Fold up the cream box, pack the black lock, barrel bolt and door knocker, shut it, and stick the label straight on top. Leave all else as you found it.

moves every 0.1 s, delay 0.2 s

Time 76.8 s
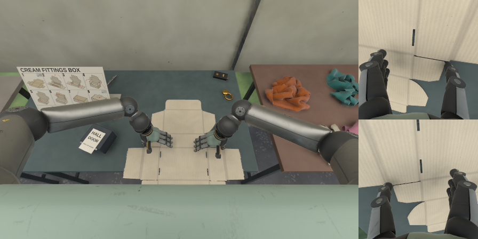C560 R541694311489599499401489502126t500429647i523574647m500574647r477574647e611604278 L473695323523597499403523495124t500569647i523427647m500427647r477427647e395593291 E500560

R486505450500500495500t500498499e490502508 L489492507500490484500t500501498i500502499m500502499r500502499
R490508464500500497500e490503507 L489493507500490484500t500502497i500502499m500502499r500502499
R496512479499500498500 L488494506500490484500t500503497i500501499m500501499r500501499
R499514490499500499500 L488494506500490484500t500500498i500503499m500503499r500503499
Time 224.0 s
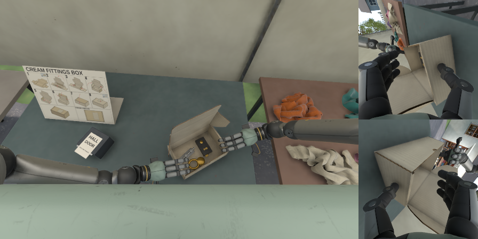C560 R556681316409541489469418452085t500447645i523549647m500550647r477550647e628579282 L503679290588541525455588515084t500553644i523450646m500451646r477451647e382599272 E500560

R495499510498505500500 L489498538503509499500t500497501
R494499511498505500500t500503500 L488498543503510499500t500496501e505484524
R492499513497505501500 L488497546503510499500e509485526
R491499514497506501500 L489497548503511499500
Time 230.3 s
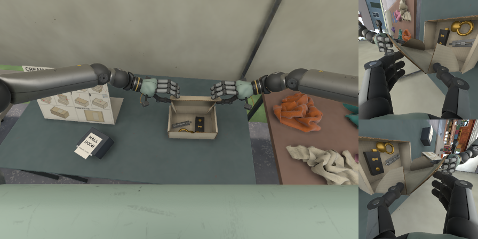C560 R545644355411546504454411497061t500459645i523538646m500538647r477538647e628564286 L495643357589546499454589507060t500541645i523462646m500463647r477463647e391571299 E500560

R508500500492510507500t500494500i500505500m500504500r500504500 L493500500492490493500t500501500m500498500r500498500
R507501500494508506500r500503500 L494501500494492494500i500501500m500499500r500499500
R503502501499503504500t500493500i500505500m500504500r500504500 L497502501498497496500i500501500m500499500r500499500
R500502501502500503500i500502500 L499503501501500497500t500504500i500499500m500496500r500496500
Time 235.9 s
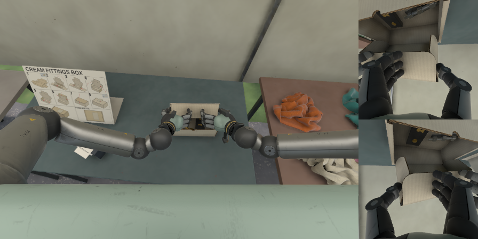C560 R540661345464555575408494461065t500455645i523539647m500538646r477538646e630581277 L503660345528555579406499535070t500548645i523459646m500459646r477461646e406597296 E500560

R500502494487493500500t500501500i500502500m500503500r500502500 L497501495486506500500t500498500i500498500m500496500
R500503493488492499500t500499501i500504500m500504500r500504500 L497503494487506501500t500499500i500497500m500495500r500496500
R501505493489492499500t500500501i500502500m500502500r500502500 L497506493488506501500
R500506493490492499500t500498501i500504500m500504500r500504500 L498507492489506501500t500501500i500496500r500497500
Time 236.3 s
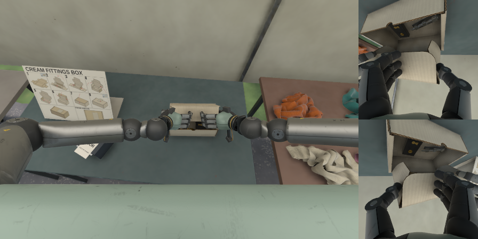C560 R540662343457568560413486453071t500454644i523542647m500542646r477542647e633573277 L503660343535568564410506542075t500548645i523455646m500455646r477455647e397599288 E500560

R500506493491492498500 L498507492489506501500r500497500
R500503495494495499500 L499505495492505501500i500499500
R499501498497498500500
L500500499
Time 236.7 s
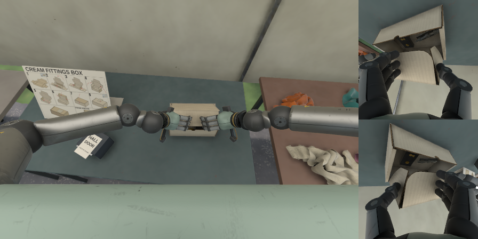C560 R540665339453576545418481446077t500451645i523546647m500546646r477546647e633569279 L502663339539578549414513549079t500550645i523452646m500452646r477452646e396599287 E500560

Rt500500499
Ri500499500m500499500 Lt500499501
R499497501495501504500t500502499 Lr500501500
R501494503490503508500t500501500r500499500e499492504 L499500499500502501500m500501501
R502493504487504510500t500504500i500499500m500499500 L499500499500503501500
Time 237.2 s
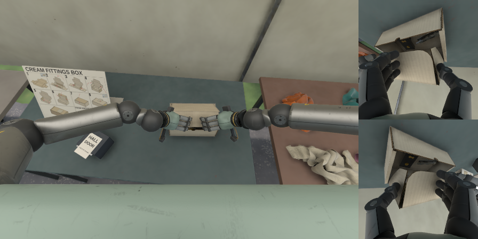C560 R540665339452577543418480446078t500450645i523546647m500546646r477546647e632568280 L502664339539578548414513550080t500550645i523452646m500452646r477452646e396599288 E500560

R502493505486504511500t500507500i500497500m500497500r500497500 L499501499500503501500t500498500
R502494505486505511500t500511500i500495500m500495500r500495500 L499501498500502501500
R503495505487505511500t500511500m500495500r500495500 L499501498500502501500t500497500
R502495505487506511500t500504500i500499500m500499500r500499500 L499501498500503501500
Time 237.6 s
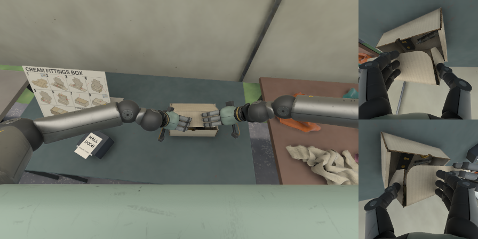C560 R541663341444576532420459456075t500452645i523545647m500545646r477545647e633566280 L502664339540579547416512552081t500550645i523452646m500452647r477452646e396599288 E500560

R502495504487507510500t500499500i500499500r500499500 L499501498500503502500
R502495505488508510500t500499500r500501500 L499500498500503502500m500502500
R502497505488509509500i500499500m500499500r500499500 L499500498500503501500
R502498506488509508500t500504500m500498500r500498500 L499500498500503501500t500497500
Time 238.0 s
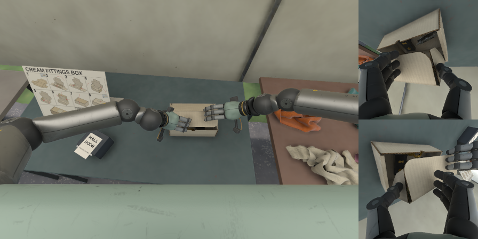C560 R542661343434572523425439474067t500457645i523542647m500542646r477542647e632566280 L502664338540580545417510555080t500550645i523452646m500452647r477452646e396598288 E500560

R502498506487510507500t500507500i500497500m500497500r500497500 L499500498500502501500
R502499506487511505500 L499500498500502501500
R501499506487511504500t500506500i500497500m500497500r500497500 L499500498500503501500
R500500505487510502500t500501500i500499500m500499500r500499500 L499500498500503501500m500502499
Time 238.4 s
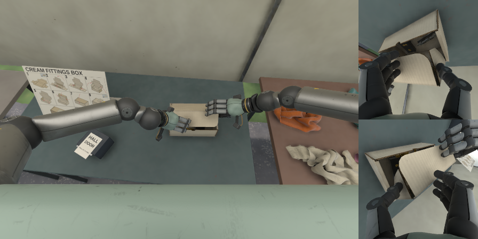C560 R543661346429567519431427498065t500458645i523541647m500541646r477540647e632568280 L501664338541580544419509558080t500549645i523452646m500452647r477452646e396597289 E500560

R499501505487509498500i500499500m500499500r500499500 L499500498500503501500
R498501505487509494500 L499501499500503501500
R498502505486509493500i500499500m500499500r500499500e488495518 L499500499500502501500
R498503505486507492500t500503500e484493523 L499500498500502501500
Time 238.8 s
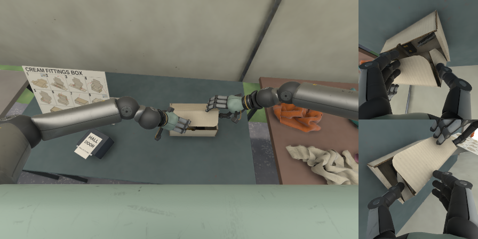C560 R544661348430569517434428523061t500460645i523539647m500539646r477538647e630569282 L501664337541581542422508562079t500549645i523452646m500453646r477452646e396597289 E500560

R497504505486505491500t500507500i500497500m500497500r500497500 L499500499500503501500
R497504504485505490500 L499500499500503501500t500497499
R498503504486504490500t500506499i500497500r500497500 L499500498500502501500m500501501
R502502503492500493500t500503499i500499500r500499500 L495500498499502500500
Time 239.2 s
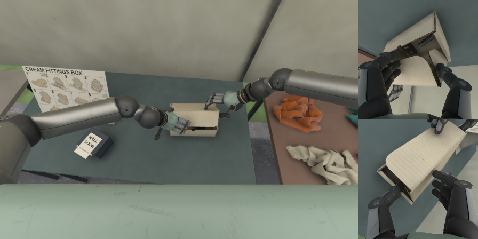C560 R544662350440580508431444545059t500461645i523538647m500538646r477537647e625566290 L501664337541582540424507564078t500549645i523452646m500453646r477452646e396596290 E500560

R506502501500496497500t500501500 L489501499498502498500t500498500
R510503500505494499500t500495500i500502500m500503500r500504500 L485502499497502497500
R511503499506493500500t500498500i500499500m500501500r500501500 L485502498497502496500t500501500m500501500
R509504499506495503500t500495500i500501500m500504500r500504500 L488504499495502493500t500503500
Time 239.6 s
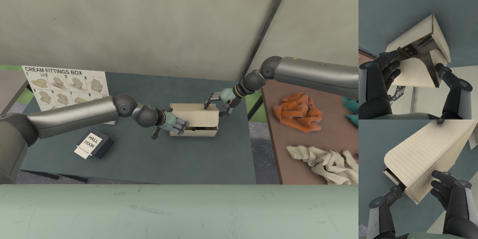C560 R546664352448586499426456550054t500464645i523538647m500536646r477535647e619564296 L498665336544582537426509567077t500547644i523452646m500452647r477452646e392594287 E500560

R506507500507497509500t500498500i500498499m500501500r500501500 L491507499493502491500r500499500
R506508500508498512500t500495500i500501499m500504500r500505500 L494508499492501489500i500499500m500500501
R507508500508498512500t500498500i500499499m500501500r500501500 L494509498491501489500
R507508500508498512500t500495500i500502500m500504500r500504500 L494509498491502489500t500502500i500498500m500499500r500498500
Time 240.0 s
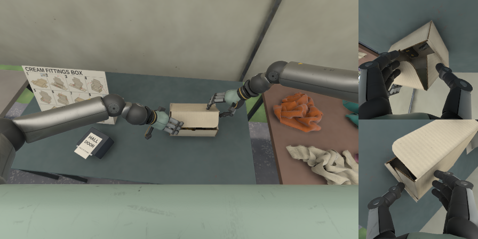C560 R549666352441581504427445540060t500460645i523541647m500539646r477538647e623568292 L494667336554579528430523568079t500549644i523452646m500452647r477452646e387594283 E500560

R506508499508499512500t500495500i500503500m500505500r500505500 L494508499492502489500r500499500
R505505499506499509500i500503500 L495505500495501492500i500499500
R502502499t500497500
Ri500498500 Lm500502500
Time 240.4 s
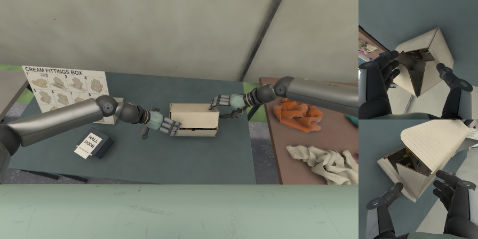C560 R551669353429570510436430533068t500456645i523546646m500542646r477542647e626572287 L492671336566573518436541565083t500550644i523451646m500450647r477450646e386594281 E500560

hold
Rt500499500m500501500r500501500 Lt500501501i500499500m500501500r500501501
R500501499502500503500t500498500i500498501m500502500r500502500 L499502499498501497500
R501504499503500507500t500499500i500497501m500501500r500501500 L498505499496502493500t500501500
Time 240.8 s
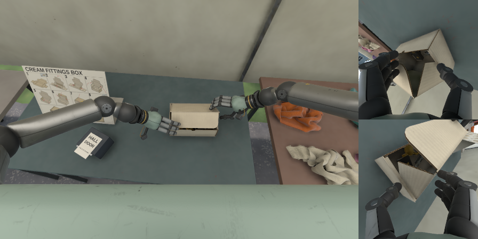C560 R551670353427567511438427531073t500454645i523548646m500545646r477545647e626573286 L491671336568572517438544565084t500551645i523450646m500449647r477449646e385594280 E500560

R502507499504500509500t500496500i500500501m500504500r500503500 L498507500495503491500t500501500i500499500r500501500
R501507500504500509500t500498500i500498500m500501500r500501500 L498507501494503490500t500501500m500500499r500501500
R501507500504500509500t500495500i500501500m500504500r500504500 L497507500494502490500t500501500i500499500r500501500
R501507500504500509500t500498500i500498500m500501500r500502500 L497507500495502491500t500501500i500499500m500499500r500501500
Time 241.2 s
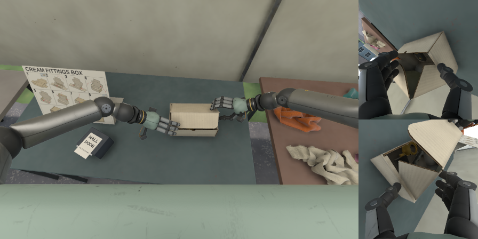C560 R552672353420558514446420527077t500452645i523550647m500547646r477547647e626577285 L491673336575565510445554564085t500552645i523450646m500449647r477448647e386596280 E500560

R497505500t500496500i500501500m500504500r500505500 L501505500497500494500t500502500i500498500
R493502499501499500500t500499500i500497500m500501500r500501500 L506503500499498499500t500501500i500499500
R490500499500499498500t500496500i500499500m500504500r500504500 L509501499500497502500t500502500i500498500m500499500r500502500
R489500499500500497500i500500501 L511501498500497502500
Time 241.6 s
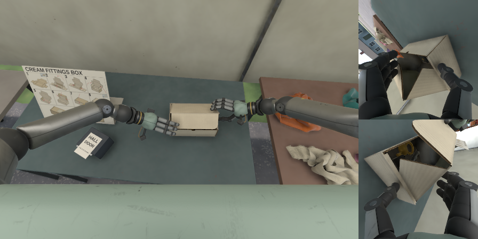C560 R551674354415550516454414524083t500449645i523552647m500549647r477550647e624583283 L491676336582557505452563561087t500553645i523449647m500448646r477447647e388598280 E500560

R491500499500500498500t500497500i500501500 L510502499500494505500
R493500498500499501500 L510502500501490509500
Rt500498501 L511503501502487511500e504503501
R495500498501499502500 L511504501502487512500
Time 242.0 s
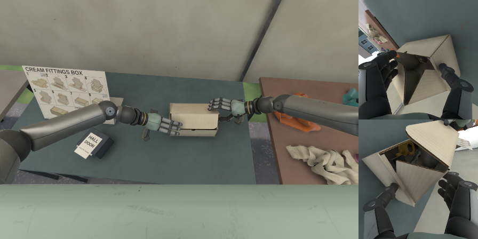C560 R549674354417553516451416523089t500446644i523553647m500552647r477553647e624582285 L495677337577562512444560557090t500555645i523447647m500447646r477447646e389600280 E500560

L510503502501488511500
L509503503500489509500
L508503504499489508500
L508502504499489508500
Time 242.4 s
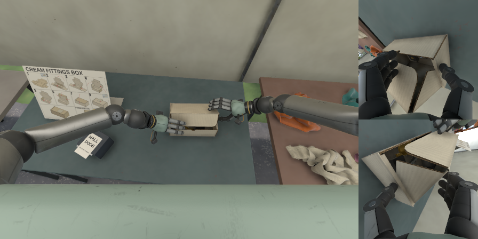C560 R549674355416552515451416522090t500445645i523553647m500552647r477553647e623582285 L498678338562574527425547546091t500555645i523447647m500447646r477447646e391601280 E500560

L506502503500493505500r500501501
L504501502500497502500t500498501
Lr500502501
Lt500497501
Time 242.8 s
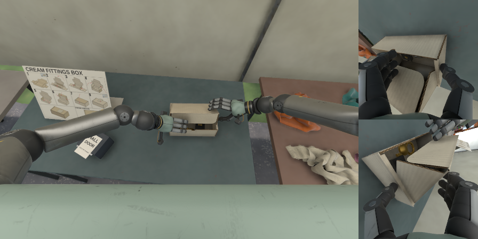C560 R549674355416552515451416522090t500445645i523553647m500552647r477553647e623582285 L499679339551579533415540535092t500557644i523447647m500447646r477447646e395603282 E500560

Rt500500501 Lt500496501
R492502498500498498500t500501500 L502501501501501501500
R489502497501495493500t500501500 L502502500502501503500t500495501
R487502496502493490500t500499500 L503503500502501505500
R487503496502493489500e492487516 L503503500502502505500t500495501
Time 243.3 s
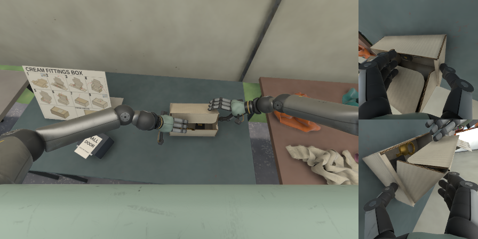C560 R549675355417554515449417522089t500445645i523553646m500552647r477553647e623582286 L499679339550580534415539536092t500557645i523447647m500447646r477447647e395604283 E500560

R487504496502493488500 L503502499503502505500
R488505495502493488500t500501500 L503502499503502504500
R488505495502493488500i500498501 L503502499502502502500r500499500
R488505495502494488500i500498501 L502501499502503501500t500495500
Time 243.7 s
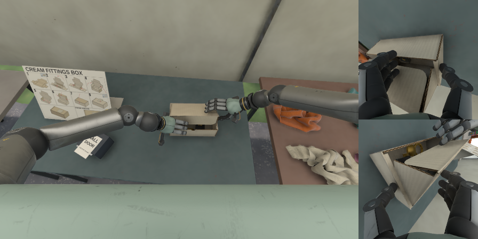C560 R546675354427568509434426514090t500444645i523554646m500552647r477553647e621575291 L499680339544582536413530539091t500556645i523447647m500447646r477449647e397604284 E500560

R489505495502495488500 L502500499501504499500r500499499
R490506494503495488500t500502501i500497501 L501499499501505499500t500494500r500498499
R491506495502496492500t500503501 L501499499t500494501
Ri500496501 Lt500494501
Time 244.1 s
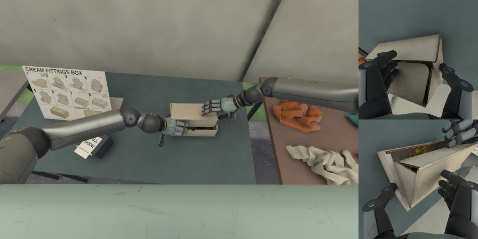C560 R544676353439579505421439506091t500444644i523555646m500552647r477553647e618571296 L499681338542583537413525543091t500556645i523447647m500447646r477448647e398604284 E500560

R495504496 Lt500494501
Rt500505502i500495502 Lr500501500
R495504496500499499500t500504502i500496502m500502500r500502500 Li500499500m500499500
R496504495501499494500t500503502i500497502m500503500r500503500 L498496499t500496501i500497500m500497500r500498500
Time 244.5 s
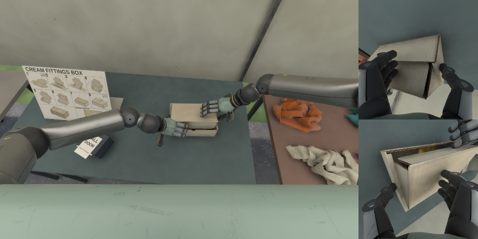C560 R544677352445583505417445503092t500443644i523555646m500552647r477553647e616569298 L499681337543583536414524546091t500556645i523447647m500447646r477446646e397603284 E500560

R498505493501498488500 L494493498
R497503491502495481500 L490488496t500497501
R495500488502493475500t500501500i500497501e472482525 L488482495t500499501
R494498487503493471500t500498499 L486481493t500503500
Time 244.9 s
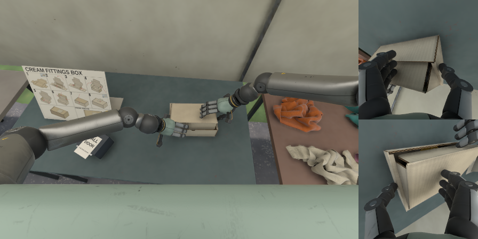C560 R544678351452587505413451502092t500444646i523556647m500555647r477555647e615568299 L498681336543583536415524546091t500554645i523445647m500445646r477443646e396603283 E500560

R495497489504493471500i500497500 L484482492500500499500t500504499
R496498490503493474500 L481482494t500504499r500501500
R498500492502494478500 L478482497
R499502495502496486500 L477482498
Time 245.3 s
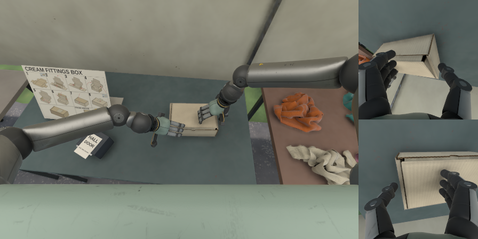C560 R543677347487599505401488491093t500444646i523555648m500555647r477556647e602561309 L493673334544582536415526546092t500555646i523445647m500445646r477444646e390599281 E500560

R501505496i500499500 L477483498e482481493
R503510495i500500499 L485489498
R503513495i500501500 L496495499
hold
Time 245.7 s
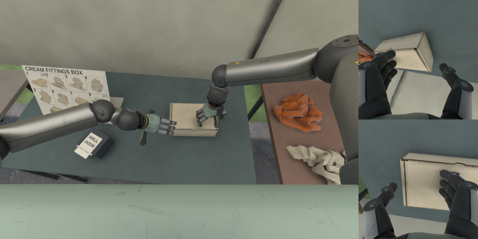C560 R543677346506600508401507486094t500443645i523553646m500555647r477556647e591559314 L483666333545582536415526546094t500557645i523445647m500445646r477444646e382592277 E500560

Ri500502503
L501500500
R503510495i500503503
Ri500503503
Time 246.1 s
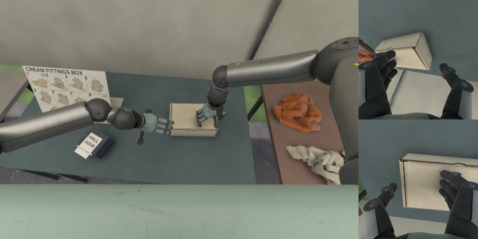C560 R542678346504600507401505486094t500443645i523553644m500555647r477556647e591560315 L481665333544582536415526546095t500557645i523445647m500445646r477444646e380591277 E500560

hold
Ri500504503
L501499500
hold
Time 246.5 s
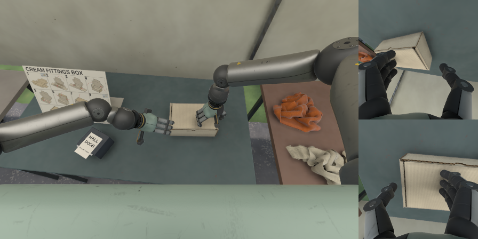C560 R542678346504600506401505486094t500443645i523554646m500555647r477556647e592560315 L482665333544582536415526546095t500557645i523445647m500445646r477444646e380591277 E500560

Ri500505502 L501499500
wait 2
Ri500506502 Lt500501500i500498500r500499500
Ri500506501 Lt500505501i500491499m500496501r500492500
Lt500508502i500476496m500489501r500476496
Ri500507501 Lt500515500i500463488m500485500r500464489
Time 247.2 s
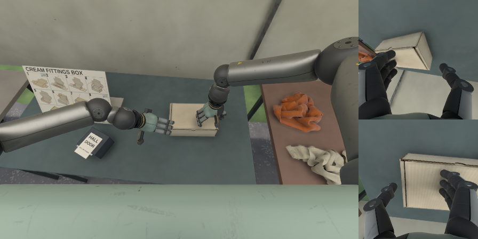C560 R543677347503600506401504486094t500443645i523554647m500555647r477556647e592560314 L482665333544582536415526546095t500557645i523443647m500444646r477444646e381591278 E500560

Lt500514499i500466485m500487499r500466486
Li500477487r500477487
R501512494i500507500 Lr500489492
Li500494496r500494495
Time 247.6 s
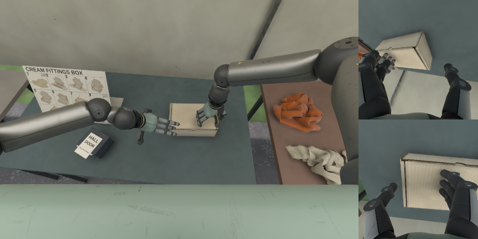C560 R543677347503600506401504486094t500443645i523554647m500555647r477556647e592560314 L482665333544582536415526546123t500570646i523410637m500429647r477410638e381591278 E500560

hold
R501510494501499498500i500507500 L496500497500498498500t500497500m500504500
R502504495499498504500i500507500 L485499490500495495500t500493500m500508500
R502497495497497510500i500507500 L473497483499491491500t500490500m500510500
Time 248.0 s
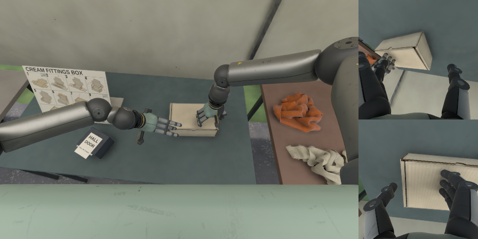C560 R543677346503600506401504486094t500443645i523555647m500555647r477556647e592560314 L482665333544582536415526546126t500575645i523397629m500426646r477397629e381591277 E500560

R502489498498498513500i500503500 L463495476498488487500t500489500m500510500
R504485502497498515500t500503500i500498500m500497500r500498500 L457495471498486484500t500490500m500510500
R506486504496497517500t500506500i500493500m500494500r500494500 L455495471499484484500t500492500m500511500
R507490507496497517500t500509500i500490500m500491500r500491500e519500488 L456495473499484484500t500494500m500511500
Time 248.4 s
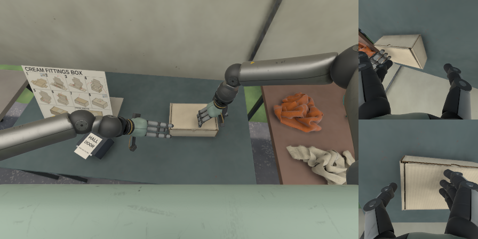C561 R543676344489599501402489483094t500443645i523561647m500555647r477556647e601560309 L471664327550577540414538534110t500565645i523398630m500437646r477397629e370585262 E500560

R509493510496498517500t500509500i500489500m500489500r500489500e513502492 L456496473498485484500t500494499m500511500
R509494511496498517500i500489500m500488500r500489500 L456497473498485484500t500493499m500511500
R510495511496498517500t500505500i500488500m500488500r500489500 L456498473499484483500t500493499m500512500
R510495510496497517500t500505500i500488500m500488500r500488500 L456500474499484483500t500492500m500512500
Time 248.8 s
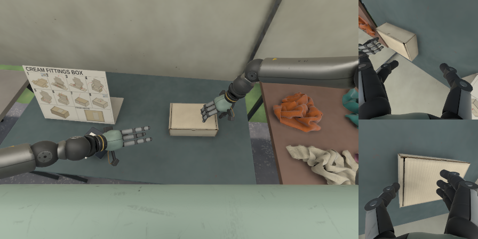C560 R545671348464593494409464481078t500451645i523552647m500547647r477547647e610560305 L451661316556566551420559513089t500557645i523398630m500450646r477397629e359569244 E500560

R510494511495497517500t500506500i500488500m500488500r500488500 L454503474498484484500t500491500m500512500
R509495510495498517500t500507500i500489500m500488500r500488500 L454505475498485484500t500491500m500512500
R508495511496498517500t500509500i500489500m500495500r500489500 L455508477498485484500t500491500m500512500
R508496509496498515500t500510500i500488500m500495500r500495500 L454510478498484483500t500491500m500512500
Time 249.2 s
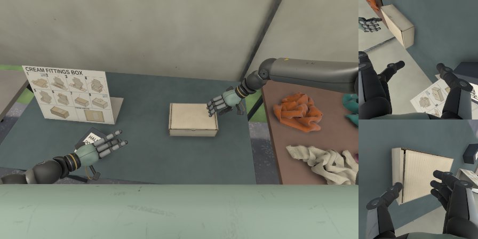C560 R549669353442580486422441481058t500456645i523538647m500532647r477534647e612564303 L431660305557553562436577493067t500549645i523398630m500464646r477397629e357557236 E500560

Rt500512500i500495500m500496500r500496500 L455511480499484484500t500490500m500506500
R501499499t500512500i500495500 L457513482499484484500t500489500m500505500
Rt500505498i500497499m500497499r500496499 L460514485498483484500t500488500m500504500
Rt500502500i500499500m500499500r500499500 L463515488499486487500t500488500m500503500
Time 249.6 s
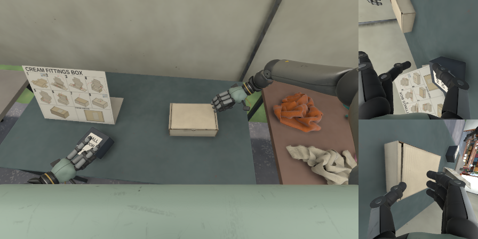C560 R551667357428567481435426483041t500466645i523526647m500525647r477525647e607569304 L411664296553542574460589478044t500539645i523398630m500477646r477397629e357560233 E500560

Rt500503500i500499500 L464518492500492492500t500488500
Rt500505499i500498500m500498500r500498500 L465522497500496497500t500496499i500500499m500508498r500501501
Rt500501500i500499500m500501500r500501500 L469524502t500499500i500499499m500501500r500501500
Rt500502500m500501500r500501500 L474523504t500498500m500499500e510528502
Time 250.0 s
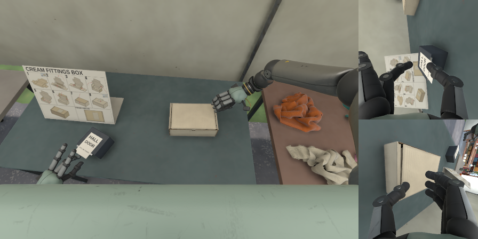C560 R551667357428567481435426483032t500473645i523524647m500523646r477522647e608569305 L392672291546534582483594471026t500524645i523399630m500481646r477397629e360575231 E500560

R501499499 L480520503t500496499m500503499
Rt500501500 L486513504t500490497i500501500m500513495r500501501
L493506501t500499501i500498498m500498501r500496497
L499501499t500500501i500496496r500497497
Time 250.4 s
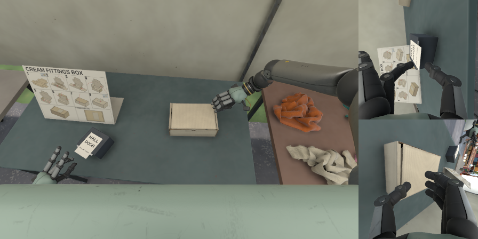C560 R551667357428567481435426483030t500475645i523523647m500523646r477523647e608569305 L382681292546534582484594471022t500523645i523400631m500483646r477401632e364584231 E500560

Li500497498r500496496
Li500497498r500496496
Li500496497r500496496
hold
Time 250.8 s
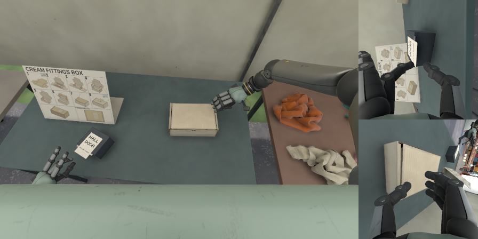C560 R551667357428567481435426483030t500475645i523523647m500523646r477523647e608569305 L380683292545534582483594470020t500520645i523401632m500482646r477401633e365586231 E500560

R502500499
Li500499499
hold
Lr500496496
